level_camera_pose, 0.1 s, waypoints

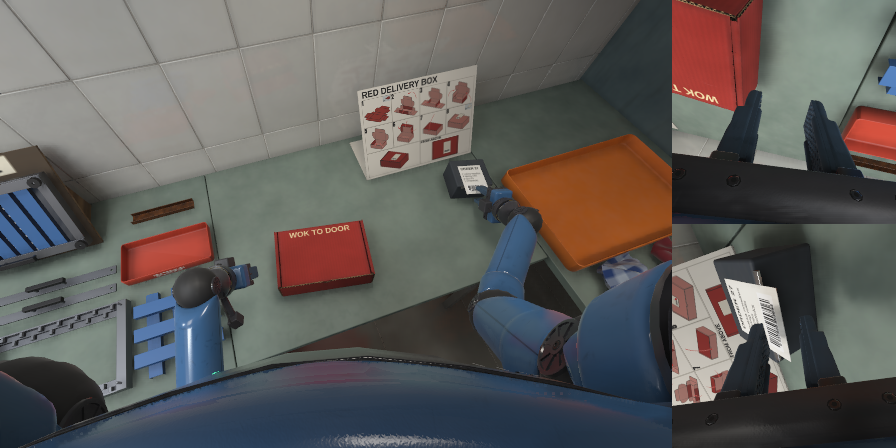R 460 803 555, -6 61 79, 5 79 -61, 30. L -229 730 264, 8 89 44, -97 17 -16, 40. Base. Head -5 61. Camera 888, 0 87 49, 100 0 0
R615701389494561579505579439030 L443682316508589544403517484040 B500500500 E500500

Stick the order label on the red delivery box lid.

R615701393494558581505582443030 B500501500 E499500
